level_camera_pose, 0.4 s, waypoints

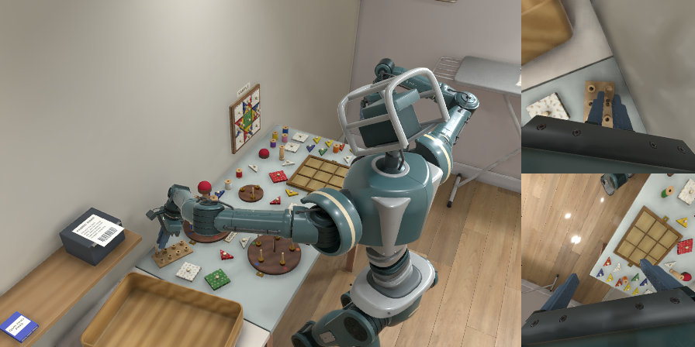R 446 939 1561, 0 100 0, -96 -1 -27, 110. L -355 1174 1123, -38 90 -18, -43 0 90, 15. Base. Camera 1241, 0 61 79, 100 1 0
R611735640500600500404499473110 L411794531462590482457500590015 B500500500

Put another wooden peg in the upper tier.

R612735640500600500404500473110 L411797531462591482457500590015
